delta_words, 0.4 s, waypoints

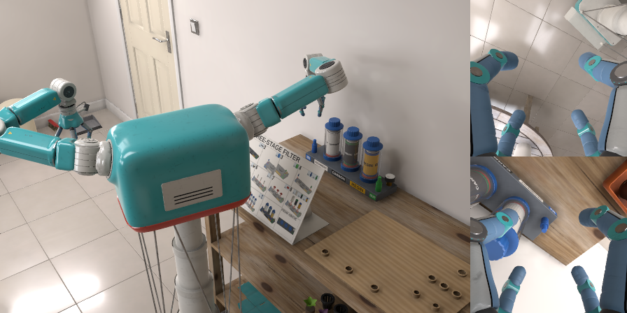R 279 972 1957, 0 100 1, -55 0 84, 79, tips 0 -46 123, 46 0 123, 0 46 123, -46 0 123. L -626 913 1649, 0 100 0, 96 0 29, 80, tips 0 46 123, 47 0 123, 0 -47 123, -46 0 123. Base. Camera 1259, -2 52 86, 100 5 0

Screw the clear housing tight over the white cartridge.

R left 63 up 8 near 16 ccw 17 open 1t500500499i500500500m500501500r500500500 Lt500499500i500500500m500500500r500500500 B500500500
